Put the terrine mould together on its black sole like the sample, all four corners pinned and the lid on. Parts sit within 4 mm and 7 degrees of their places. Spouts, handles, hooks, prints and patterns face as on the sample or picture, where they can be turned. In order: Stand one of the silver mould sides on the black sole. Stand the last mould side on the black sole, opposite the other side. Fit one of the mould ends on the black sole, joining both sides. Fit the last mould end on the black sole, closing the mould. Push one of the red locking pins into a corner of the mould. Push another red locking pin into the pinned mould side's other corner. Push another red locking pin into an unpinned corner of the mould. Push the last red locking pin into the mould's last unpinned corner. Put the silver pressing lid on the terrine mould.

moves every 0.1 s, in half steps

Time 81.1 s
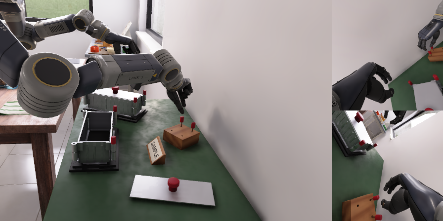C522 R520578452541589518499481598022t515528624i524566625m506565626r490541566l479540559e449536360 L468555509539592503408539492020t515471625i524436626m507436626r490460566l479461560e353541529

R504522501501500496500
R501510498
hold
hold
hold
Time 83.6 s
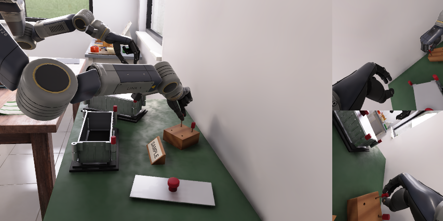C522 R521584452542589518499480598005t515535624i524556625m506556626r490541560l479541554e448539362 L468555509539592503408539492020t515471625i524436626m507436626r490460566l479461560e353541529

R498438499e518472489
R498432499r500501497l500500498e521468488
R499444497
R497462497
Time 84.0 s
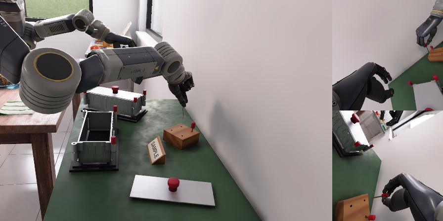C522 R521571452542589518499480598005t516535624i524556625m507555626r490541557l479541552e451534359 L468555509539592503408539492020t515471625i524436626m507436626r490460566l479461560e353541529

R499478497m499494497r500501499l500501499
hold
R498498499500498500500
Rt500510497r499501499
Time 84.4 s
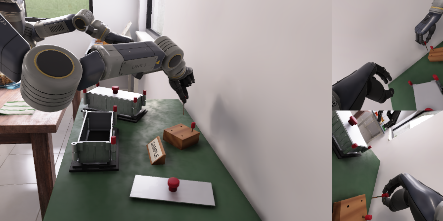C522 R521568452542589519498480598005t516535624i524556625m506555625r490542556l478541551e452533359 L468555509539592503408539492020t515471625i524436626m507436626r490460566l479461560e353541529

hold
R497498497
R489496496
R476492496
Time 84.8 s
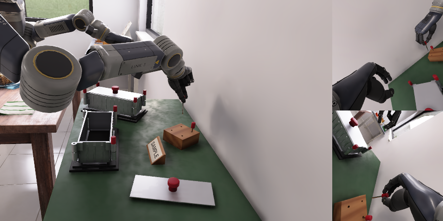C522 R519568452542589519498480598005t515535624i524556625m506555625r490543556l478542551e451533358 L468555509539592503408539492020t515471625i524436626m507436626r490460566l479461560e353541529

R457488496499502502500
R436484496
R418478494499500502500e483512463
R408474492497500501500t499510497m500494497r500501500
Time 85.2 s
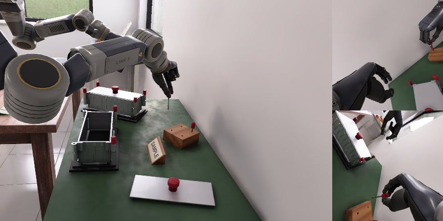C522 R507565451541589518499481598005t515535624i524556625m506555625r490543556l478542551e448535352 L468555509539592503408539492020t515471625i524436626m507436626r490460566l479461560e353541529

R401476492497500503500t499511497i499495498m500493497
R399478492t499513496i499494498
R399478492499502504500m499492496
R399478494e478516484
